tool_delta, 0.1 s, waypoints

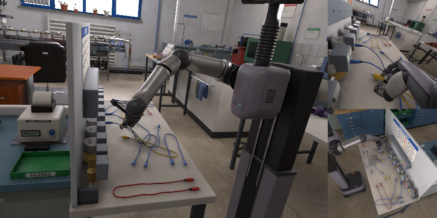R -137 424 934, -50 85 19, 38 1 92, 1, tips 14 28 90, 15 47 91, 6 37 55, -8 34 49. Base. Camera 1352, 3 32 95, 99 -10 0

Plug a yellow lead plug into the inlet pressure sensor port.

R506500492500500500499t502516491i503485490m500500499r500501499 B500500500
